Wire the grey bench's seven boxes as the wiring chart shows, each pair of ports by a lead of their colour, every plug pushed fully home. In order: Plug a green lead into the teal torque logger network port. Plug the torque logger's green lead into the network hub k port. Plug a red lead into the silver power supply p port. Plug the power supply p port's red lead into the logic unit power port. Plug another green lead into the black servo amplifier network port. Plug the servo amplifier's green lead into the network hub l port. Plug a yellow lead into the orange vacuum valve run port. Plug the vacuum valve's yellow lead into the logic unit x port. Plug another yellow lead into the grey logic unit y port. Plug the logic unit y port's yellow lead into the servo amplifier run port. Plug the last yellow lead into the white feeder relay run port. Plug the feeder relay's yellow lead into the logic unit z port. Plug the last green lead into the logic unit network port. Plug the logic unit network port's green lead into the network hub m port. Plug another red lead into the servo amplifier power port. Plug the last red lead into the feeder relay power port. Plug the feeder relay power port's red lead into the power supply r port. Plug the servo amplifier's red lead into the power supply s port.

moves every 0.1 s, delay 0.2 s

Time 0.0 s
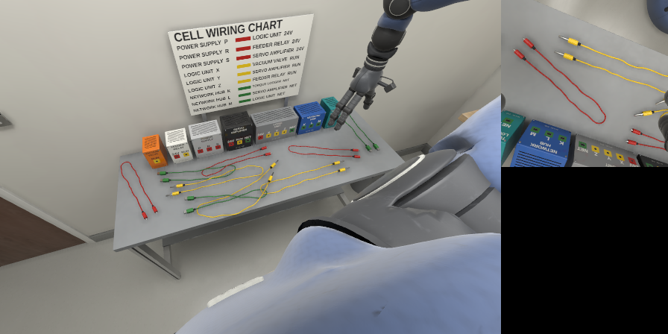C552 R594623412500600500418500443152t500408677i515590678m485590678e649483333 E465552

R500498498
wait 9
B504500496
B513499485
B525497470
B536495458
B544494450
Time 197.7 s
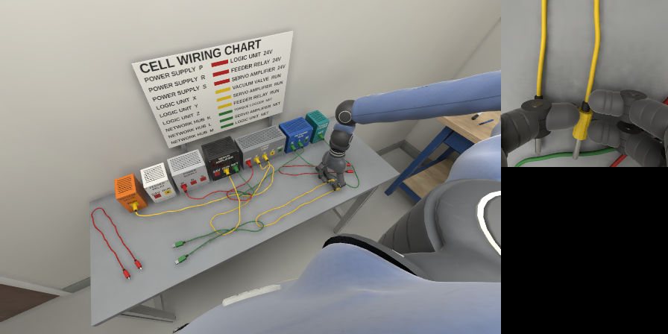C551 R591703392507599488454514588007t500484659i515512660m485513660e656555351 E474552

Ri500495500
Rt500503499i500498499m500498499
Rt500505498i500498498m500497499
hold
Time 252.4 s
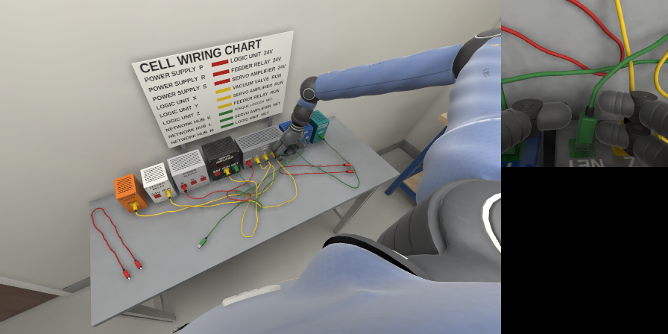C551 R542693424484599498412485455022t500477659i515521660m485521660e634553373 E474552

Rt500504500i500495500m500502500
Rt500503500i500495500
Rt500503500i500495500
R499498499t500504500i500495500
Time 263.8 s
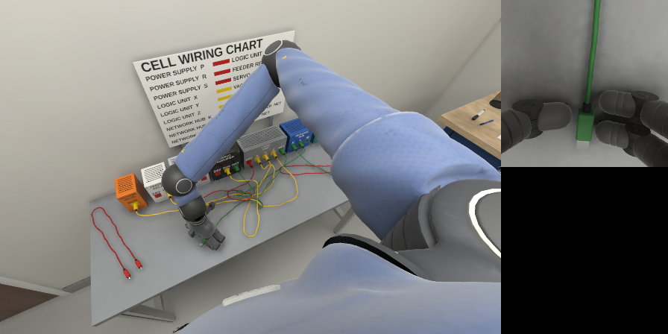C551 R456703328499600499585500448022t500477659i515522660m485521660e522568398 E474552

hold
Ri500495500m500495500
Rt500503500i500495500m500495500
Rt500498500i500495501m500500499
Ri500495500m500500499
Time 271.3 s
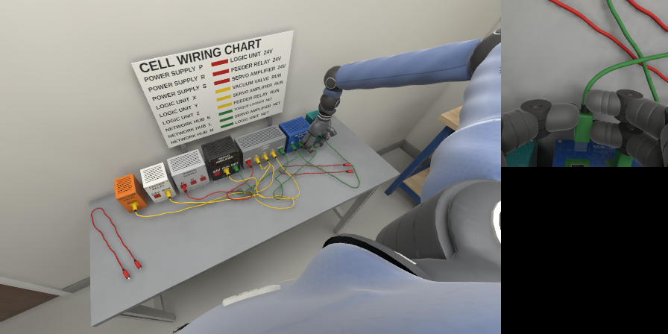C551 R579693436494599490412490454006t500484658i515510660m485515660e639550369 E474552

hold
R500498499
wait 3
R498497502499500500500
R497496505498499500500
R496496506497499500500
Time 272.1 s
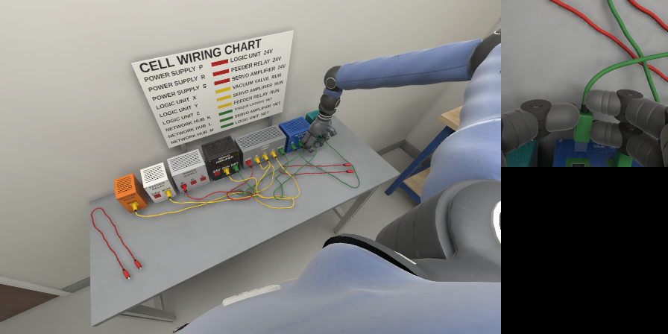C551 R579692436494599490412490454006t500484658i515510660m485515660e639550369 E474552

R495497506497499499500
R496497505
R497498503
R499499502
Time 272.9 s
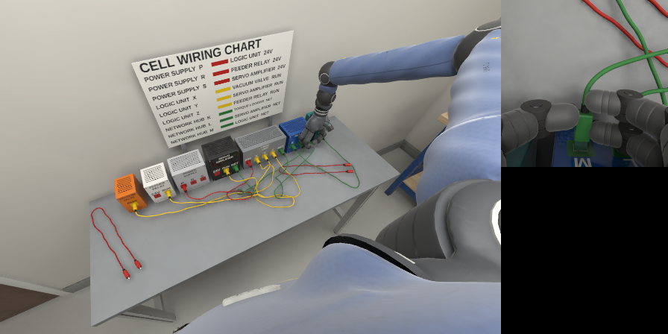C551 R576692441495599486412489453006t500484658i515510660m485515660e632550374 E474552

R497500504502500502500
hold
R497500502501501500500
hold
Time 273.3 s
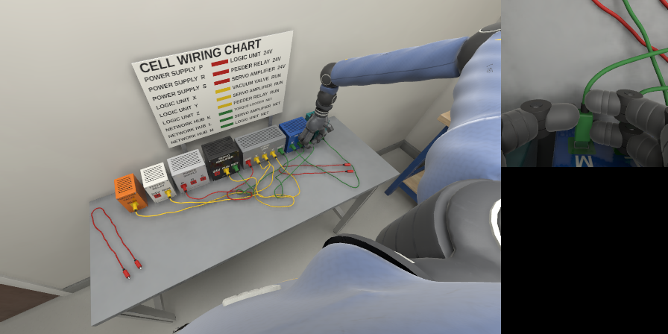C551 R576692442493599489413489452006t500484658i515509660m485515660e634550373 E474552

hold
R498499501500500500500t500517490i500486492m500486493
R497499502t500518489i500484491m500485492
R497500504502501502500t500519488m500484491
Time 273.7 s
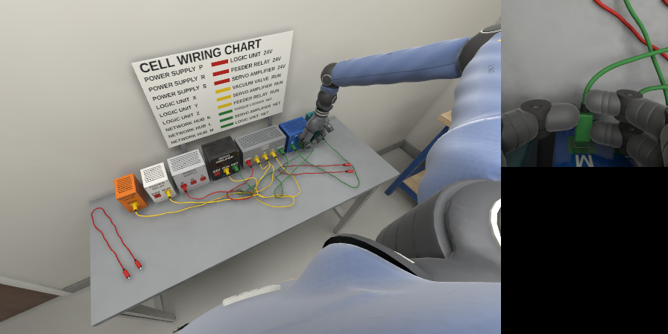C551 R576692442492599490413488453006t500484658i515509660m485515660e634550372 E474552

R495500506504501504500
R495499507504501503500
R494498509e495500505
R493498509e491499508
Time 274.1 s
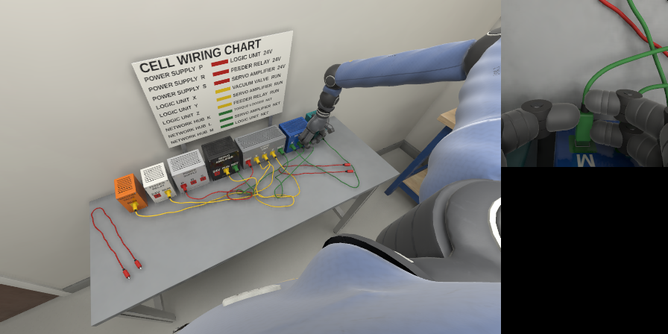C551 R576692443488599493413486453006t500484658i515509660m485516660e637551371 E474552

hold
R494498508
hold
R495498507
R497498503
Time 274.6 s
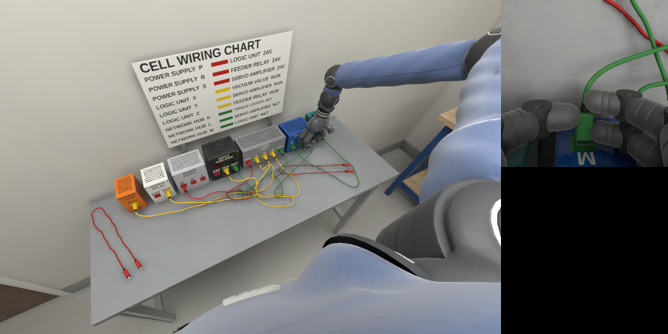C551 R576693444488599494413486453006t500484658i515509660m485516660e637551371 E474552

R500497498i500484491
R500498498t500514491i500489493m500488493
Rt500504497i500500498m500496497
R499498499t500497500i500508500m500502500
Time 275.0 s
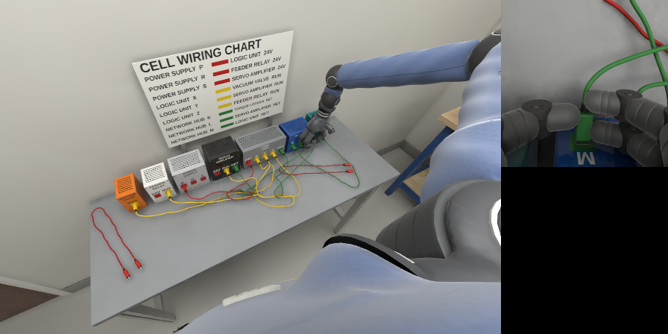C551 R576692443488599494413487453006t500484658i515509660m485516660e638550369 E474552

Rt500496500i500509500
Rt500496501i500508501m500502500
Ri500504501
Rt500499500i500501500
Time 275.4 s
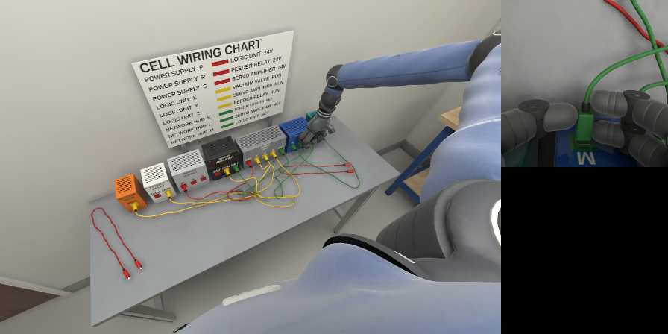C551 R576692443488599494413486453013t500481658i515516660m485518660e639550369 E474552

R500497498
R501495495t500501500
R502493492502501500500m500500499
R504495489503503499500
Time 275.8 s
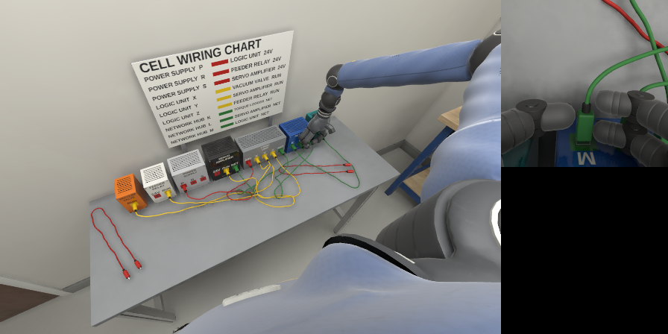C551 R576692442488599494413486453016t500480658i515519660m485519660e639550368 E474552

R505498486504504499500
R506501488504503499500m500499500
R506502492503502499500
R505501497
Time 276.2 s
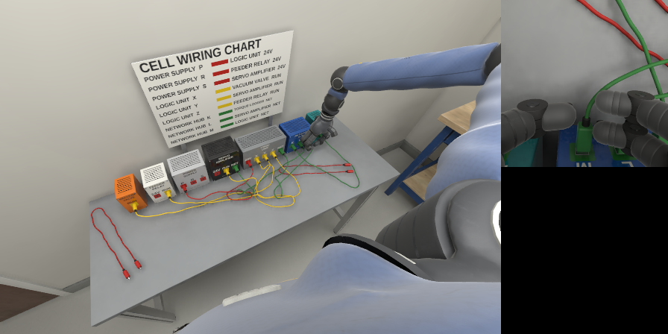C551 R579691438489599500411490456015t500481659i515519660m485519659e644550364 E474552

R503499501
R500498503i500499500
R498498503
R497498504
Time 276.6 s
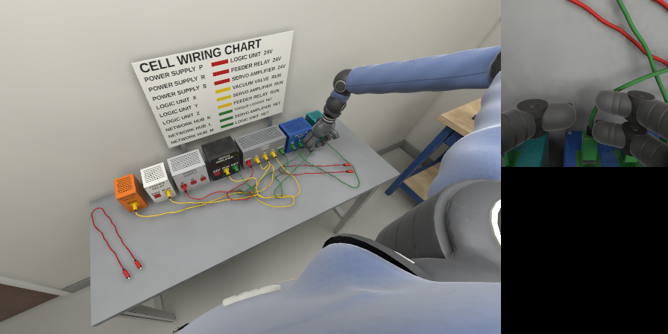C551 R580692438490599501410491457015t500481659i515519660m485518660e647551361 E474552

R496497505i500499500
R496496506
R495497506m500500501
R496498505i500498500
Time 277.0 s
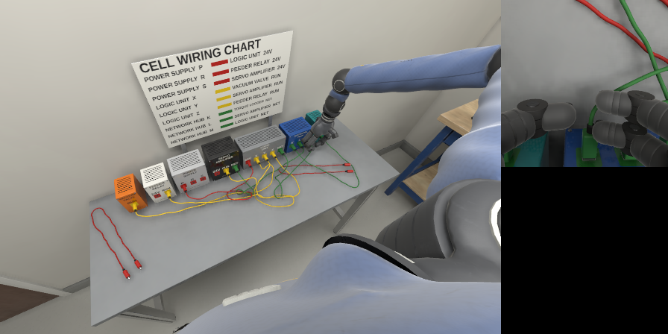C551 R580692439490599501410491457015t500481659i515519660m485518660e645551363 E474552

hold
Rm500499501
R497497503i500498499
Rm500499500
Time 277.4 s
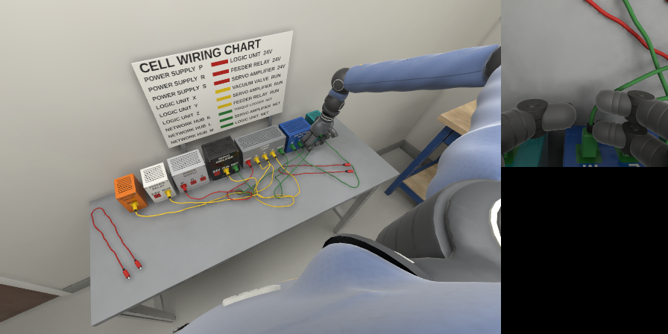C551 R579692440490599501410491457016t500481659i515519661m485519660e645551364 E474552

R499498501
R500497498i500497498
R500494498
R500491498
R500488496i500500499e501495499
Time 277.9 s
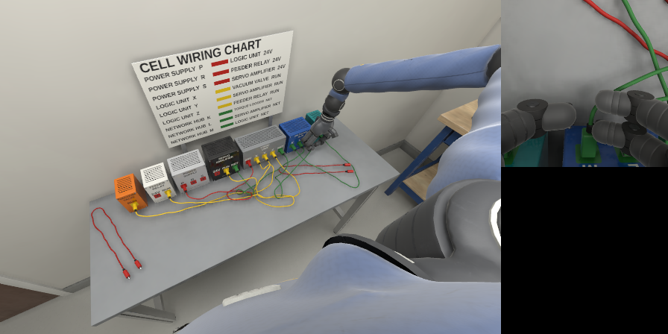C551 R579691439490599502410491457015t500481659i515518660m485518660e646551363 E474552

R498487494i500501501
R488490491501500499500i500502501
R479496488501500497500
R477501488501500497500
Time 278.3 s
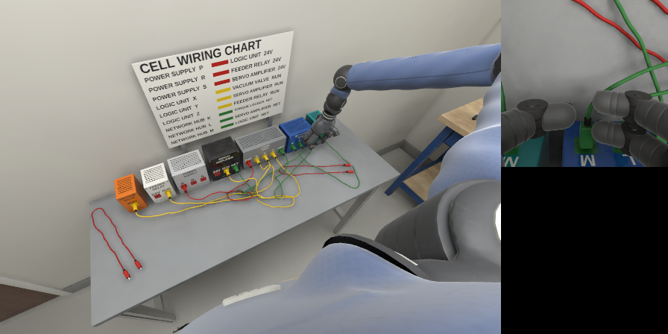C551 R579688438490599502410491457014t500481659i515517659m485518660e647549361 E474552

R480504490501500497500
R488507493
R495508496
R500507498
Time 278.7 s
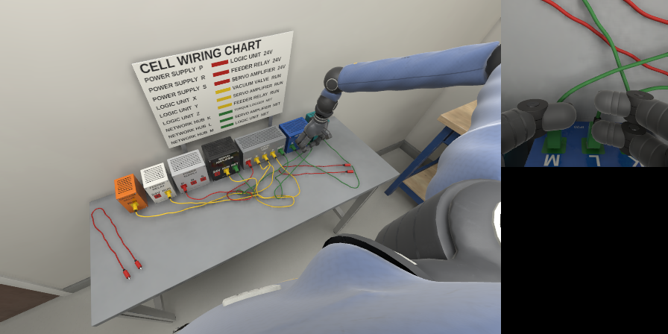C551 R571688434494600504410496457015t500481659i515518660m485518660e644550364 E474552

R501504499
R500501498
Rt500499500
hold
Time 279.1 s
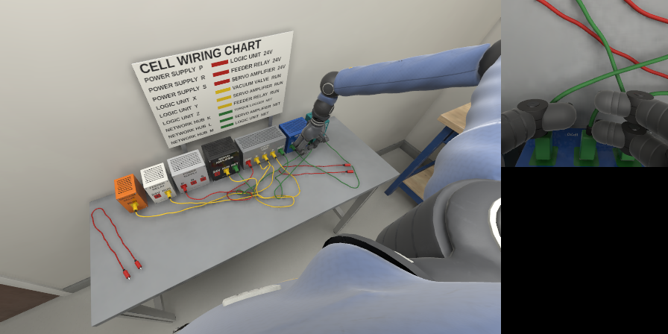C551 R569692433494600503410496457015t500481659i515518660m485518660e642551365 E474552

R500499499
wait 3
R500499498
R501499499m500500499
R502498502
R501498503e496498504
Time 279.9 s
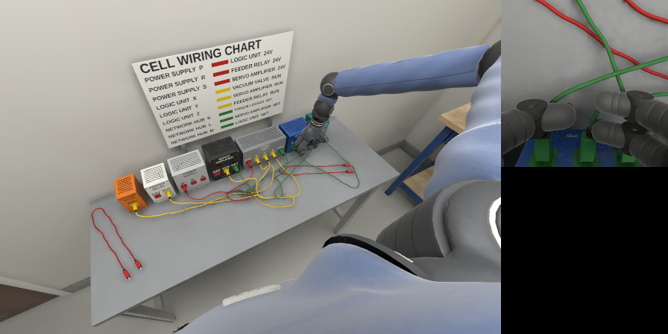C551 R570692433494600504410496457015t500480659i515518660m485518660e643551365 E474552

R498498504
R496497504
R495497504
R496497504m500498500
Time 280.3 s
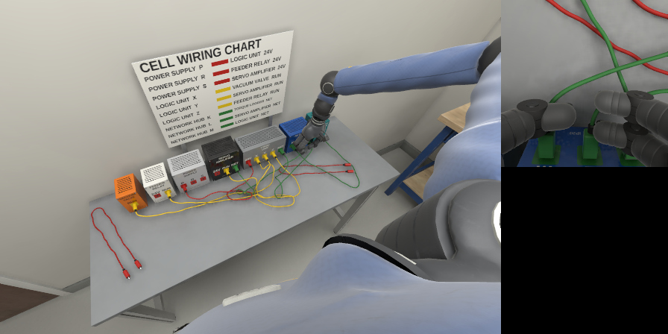C551 R570692435494600503410496457016t500481658i515518660m485519660e642550366 E474552

hold
hold
R499498500
R500497498m500498500
R500495497m500497500
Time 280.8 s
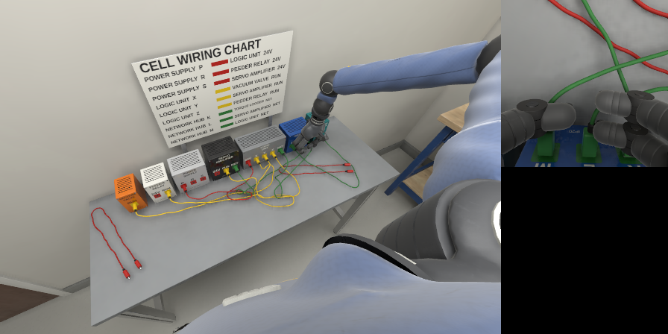C551 R569691435494600503410496457016t500481658i515518660m485519660e641550367 E474552

R500492497
R499487496
R497486494501500499500m500499499
R488490491502500497500m500501500
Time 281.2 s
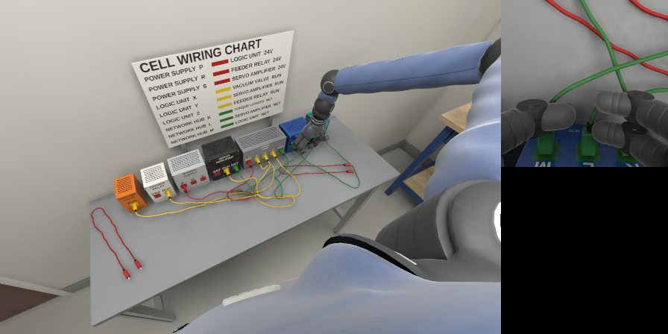C551 R570690434494600504410496457015t500480659i515518660m485517660e643549365 E474552

R479495488503500495500
R477500487503500494500
R480504488502500494500m500501500e480500517
R488507492e485499513
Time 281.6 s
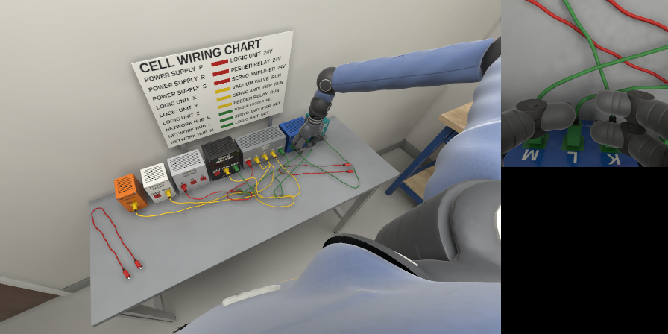C551 R565686431498600507410501457015t500480659i515518660m485517660e641549366 E474552

R496508497e493503505
R500507498
R500505499
R501502500
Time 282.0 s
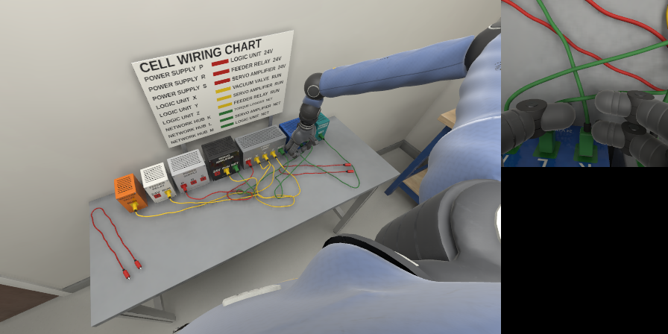C551 R560690428503600508410507457016t500480659i515518660m485518660e636549371 E474552

R502499502
R500498503
R498498503
R496497504
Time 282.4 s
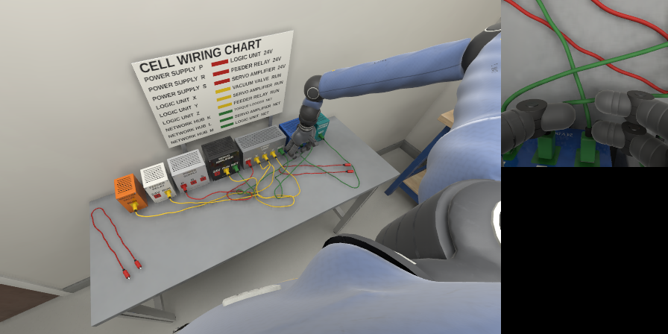C551 R560692429503600508410506457016t500480659i515518660m485518660e635549371 E474552

R495496504
hold
R497498503
hold
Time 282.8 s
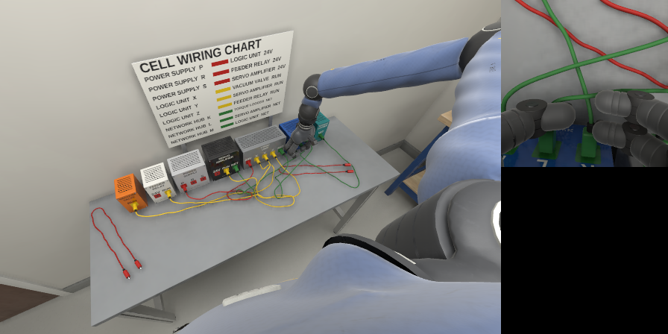C551 R559691430503600508410506457016t500480659i515518660m485519660e634549373 E474552

hold
R499497500
R500497498
R500498498
R500497498m500499500
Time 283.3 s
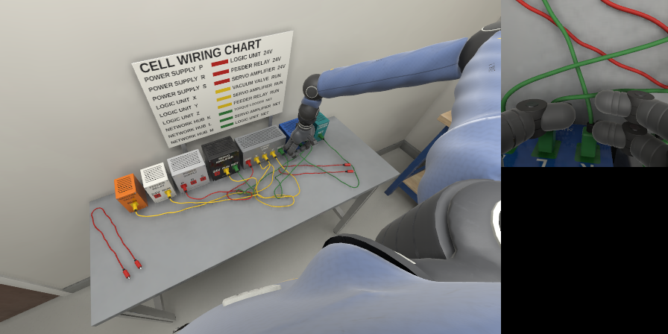C551 R559691430503600508410506457016t500480659i515518660m485518660e634550372 E474552

R500494498
R501490497500501499500
R505485494500503500500
R512481492500507500500
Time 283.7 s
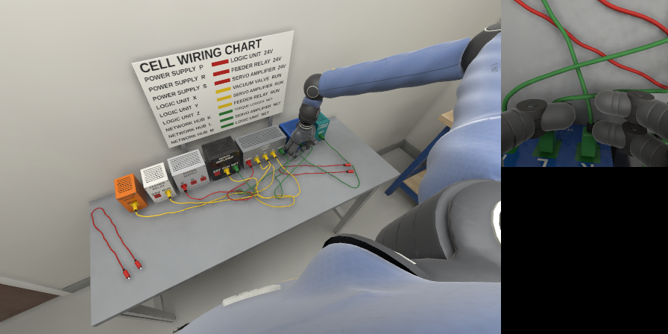C551 R560691429503600508410506457016t500480659i515518660m485518660e635549371 E474552

R527480489499516500500
R539481486498526501500t500497500i500503500m500504500
R544487484498535501500e530500473
R544493484499541501500e526501474
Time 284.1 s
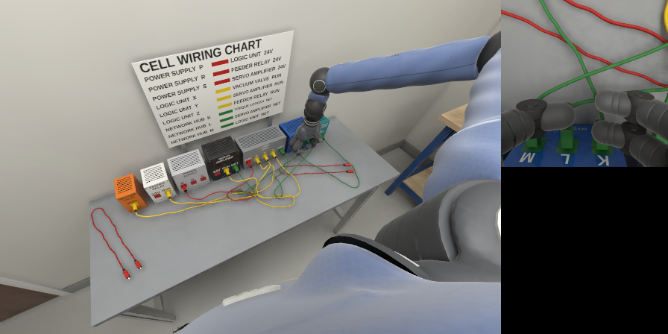C551 R567683426504600507405506470016t500480659i515518660m485518660e642548366 E474552

R541497486499543501500e524504475
R539498486499544501500e522506475
R538498487499543501500e521505474
R539498486500543501500e521504473
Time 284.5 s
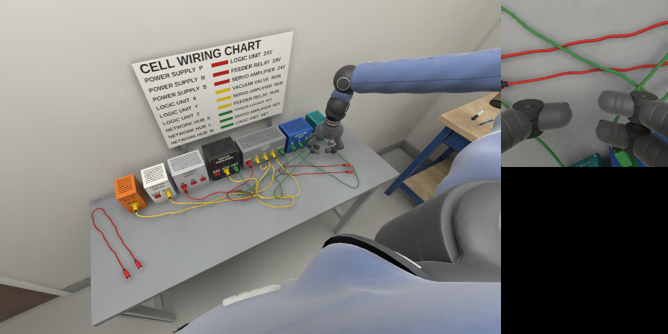C551 R586681420504600503404503529022t500477659i515521660m485521660e655549352 E474552

R540499485500543501500
R540500485500542501500
R540503486500539501500
R538507487501533501500
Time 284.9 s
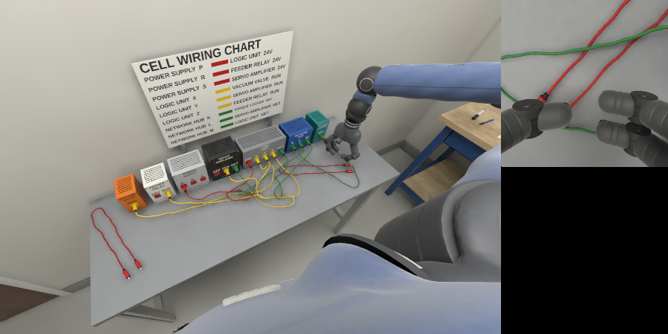C551 R603680414503600500443502582022t500477659i515521660m485522660e665551339 E474552

R531509488501522500500
R522508491501513500500
R511504495501506500500
hold
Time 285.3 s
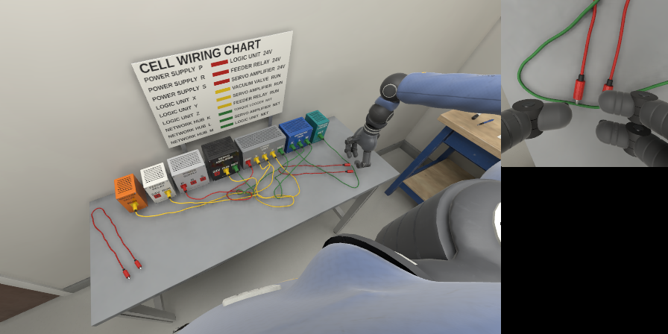C551 R620684409501600500489500599022t500477659i515521660m485522660e672552326 E474552

hold
hold
R496507498502500500500
R492517497504500500500
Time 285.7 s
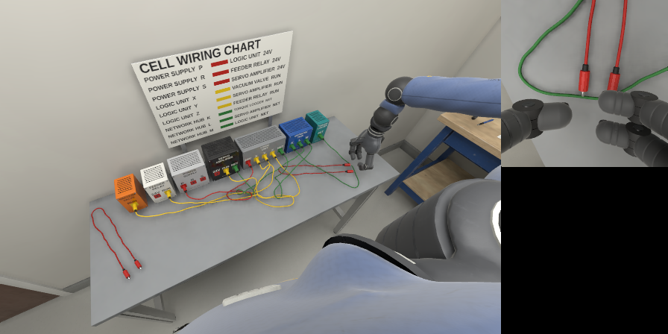C551 R623685408501600500494500600022t500477659i515521660m485522660e673552324 E474552

R488524496506500501500
R487526496507500501500
R490522497506499500500
R495516498
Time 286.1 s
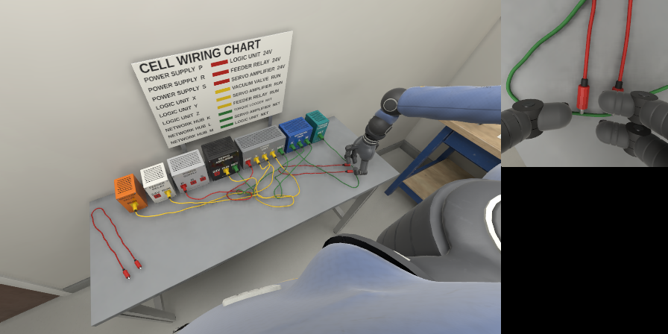C551 R619694407501600506495494600022t500477659i515521660m485522660e673553325 E474552

R498512499
R499510499501500501500
R500507498
R500505498
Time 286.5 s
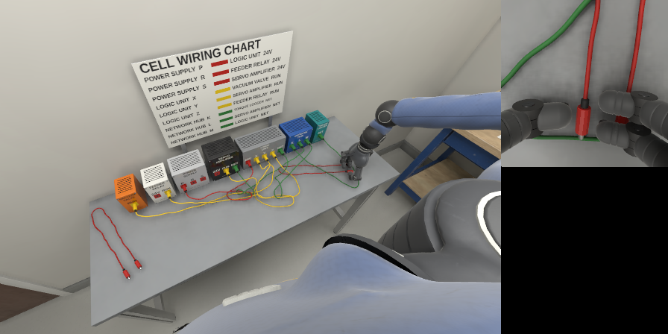C551 R617702407501599510494490599022t500477659i515521660m485522660e672553328 E474552

hold
Rm500502502
hold
Rm500502503
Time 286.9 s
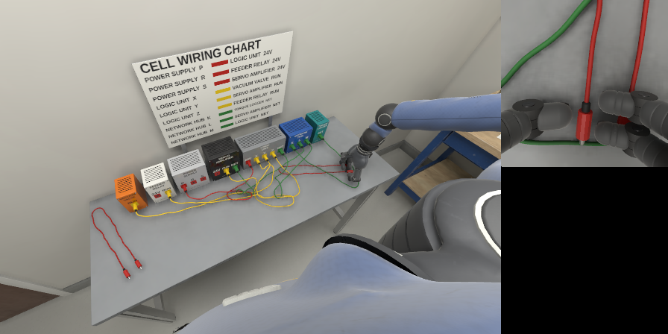C551 R617703408501599512494488599021t500477658i515521660m485520658e672554329 E474552

Rm500503503
R500500498
R500498498t500504500i500496500m500499502
Rt500505500i500495500m500497501
Rt500505500i500495500m500496500
Rt500504500i500495500m500496500
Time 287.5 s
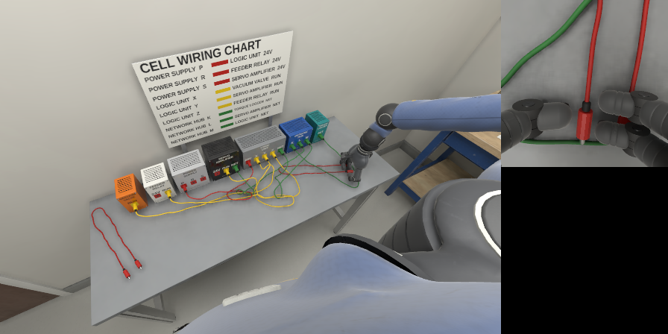C551 R617703407500599512494488599020t500478659i515521660m485520660e672554328 E474552

Rt500503500i500495500m500496500
Rt500503500i500495500m500496501
R499498499t500503500i500495500m500496501
Rt500504500i500495500m500495500
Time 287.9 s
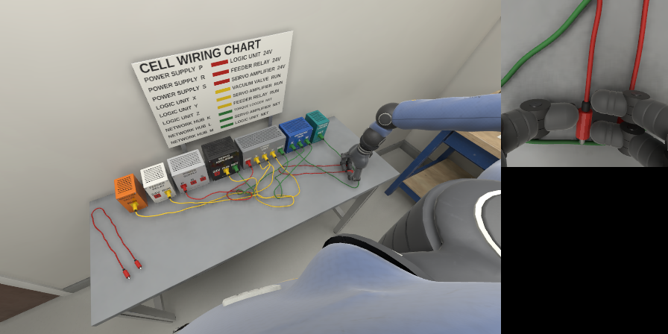C551 R617703407500599511494489599009t500484659i515514660m485516659e672554328 E474552

Rt500500499i500499499m500499499
Rt500505497i500495497m500495497
Rt500509494i500492495m500492495
Rt500513493i500489494m500489495
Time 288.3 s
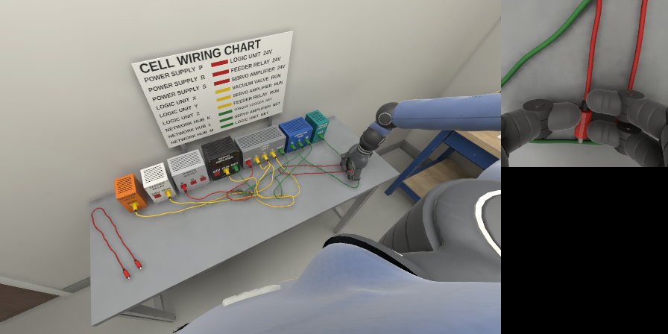C551 R617703407500599511494489599005t500485659i515511661m485514661e672553328 E474552

hold
hold
hold
hold
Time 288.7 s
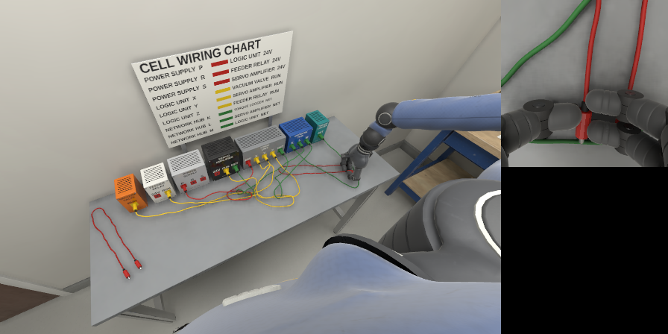C551 R617703407500599511494489599004t500486659i515510660m485514660e672554328 E474552

hold
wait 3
R500496498
R500489498
R499480499
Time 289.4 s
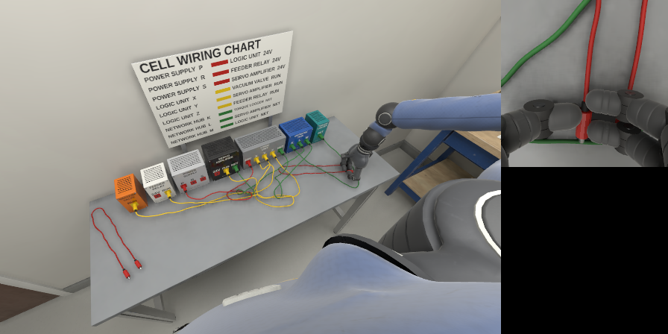C551 R617703407500599511494489599004t500486659i515510660m485514660e672554328 E474552

R499475499
R499476499
R499485499
R500494499
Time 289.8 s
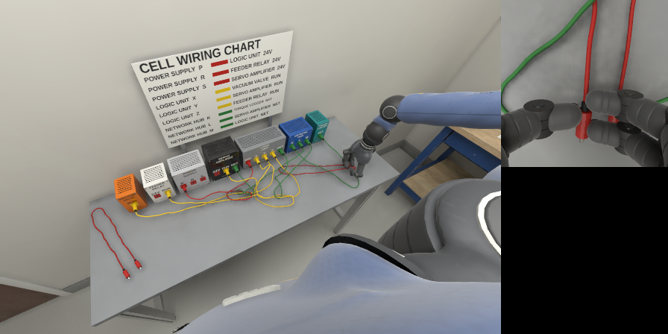C551 R617695407500599511494489599004t500486659i515510660m485513660e674553324 E474552

hold
hold
hold
hold
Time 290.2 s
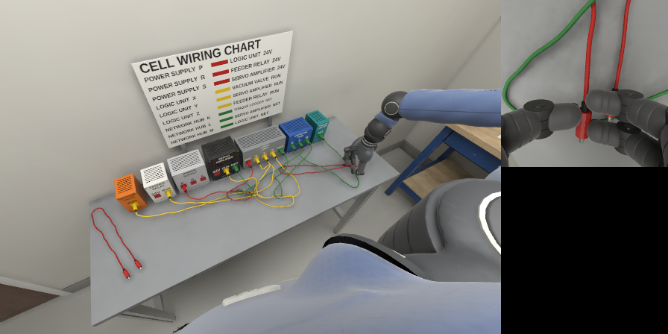C551 R617692407500599511494489599004t500486659i515510660m485513661e674552323 E474552

hold
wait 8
R490489497499492500500
R479479496499483500500
R471471494499476499500
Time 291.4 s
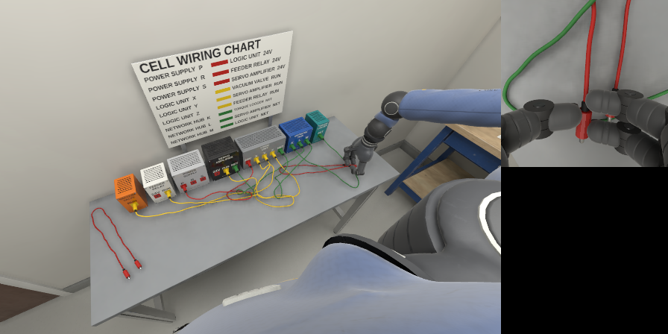C551 R617692407500599511494489599004t500486659i515510660m485513661e674553323 E474552

R465467492498472499500
R462464492497469499500
R462463493497468499500
R462463494497468501500
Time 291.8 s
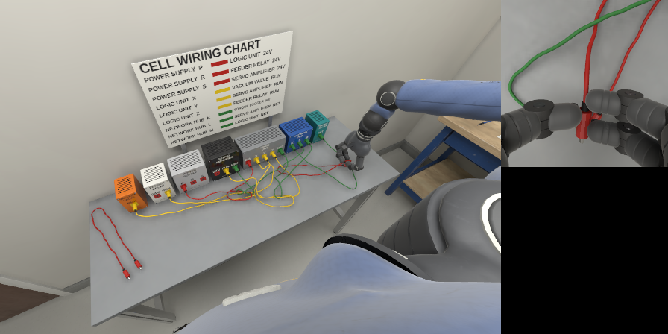C551 R605681405498600509461491591004t500486659i515510660m485513661e673552324 E474552

R462463493496468503500
R464462493495469506500
R465460493496469508500
R467459493497470510500
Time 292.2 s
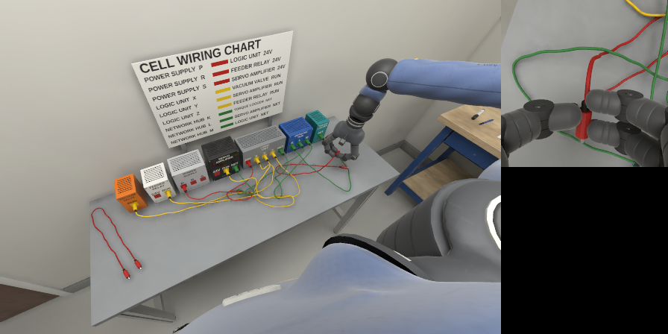C551 R589665402494600503422493562004t500486659i515510660m485513661e671551330 E474552

R469457493497471512500
R473454494498473513500
R476453494500475514500
R479451495500477515500
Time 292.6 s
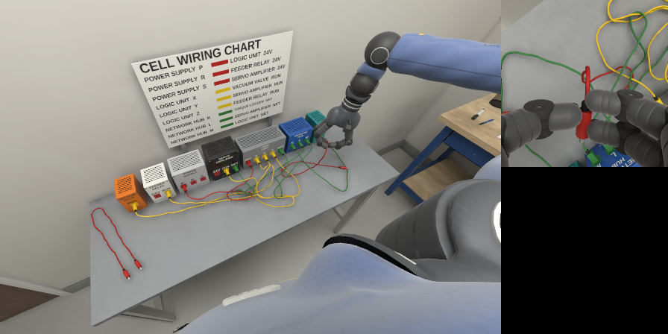C551 R574647400480598493404482521004t500486659i515510661m485514661e669549333 E474552

R482450495500478516500
R483450495501479517500
R483449495502480518500
R483449495503481518500
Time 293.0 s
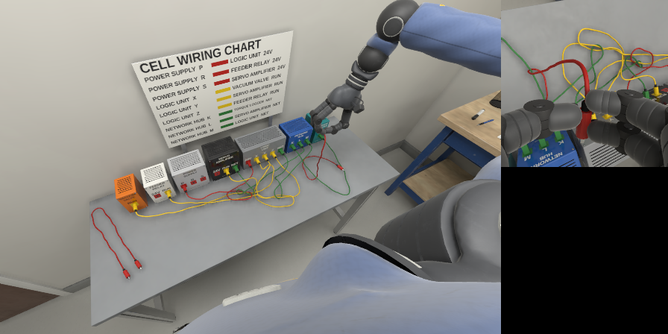C551 R565626397464592484409462486004t500486659i515510661m485514661e669547332 E474552

R484450495504482518500
R484450495505482519500
R483450495505483520500
R483450495506484520500
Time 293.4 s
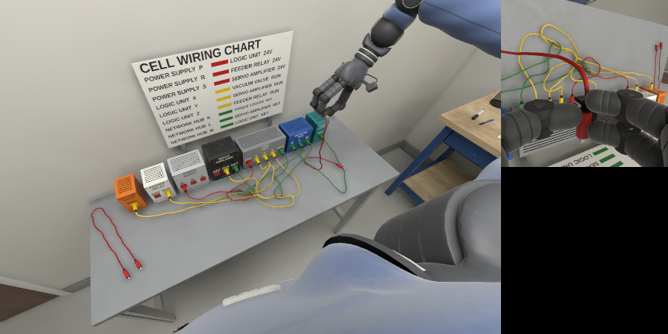C551 R557604395447582477430442458003t500486659i515510661m485514661e670546331 E474552

R482450495506486519500
R481450493507487514500
R480450492509489510500
R478450491509491507500
